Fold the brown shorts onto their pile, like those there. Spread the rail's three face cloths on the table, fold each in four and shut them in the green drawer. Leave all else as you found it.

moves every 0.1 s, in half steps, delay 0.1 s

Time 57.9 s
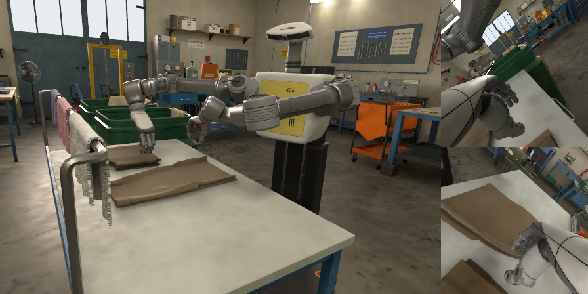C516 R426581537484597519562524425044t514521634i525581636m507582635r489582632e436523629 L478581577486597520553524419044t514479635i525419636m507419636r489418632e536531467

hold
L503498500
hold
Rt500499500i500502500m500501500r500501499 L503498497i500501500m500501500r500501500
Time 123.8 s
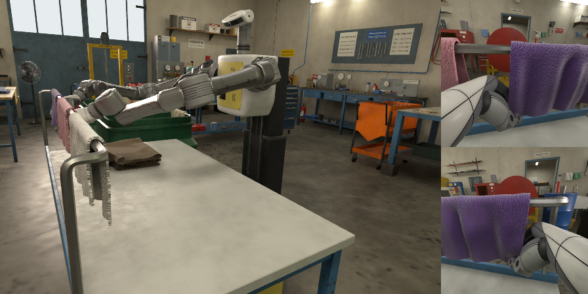C516 R324566571518578440412486456000t518546632i524562634m506561633r489559631e402541674 L356568523452577541577514563008t517461634i525436635m506437635r489438632e484521490

Rt502519492i498488496m500495499 Lt500500501i500501500m500501500r500502500
Rt503528486i498483493m500493497 L503498499t499504502i500502501m500504501r500504500
R504496497t503529485i498482492 Lt499506502i500498501r500506500
Rt503529485i497481492m499493497r500499500 Li500498500m500505500
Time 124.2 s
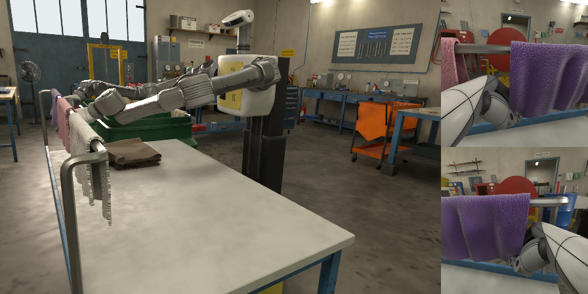C516 R324566571518578440412486456000t518548632i526561635m507559634r489559631e401541674 L355568523452577541577514563004t517460634i525439636m506440636r489442632e484521490

R503498499t503528485m499492497 Lm500506500r500506500
Rt503528485r500498500 Lm500506500
Rt503528484i498480491 Lm500505500
Rt503528484m500492496 Lt501489497i499504499m500502498r500499499
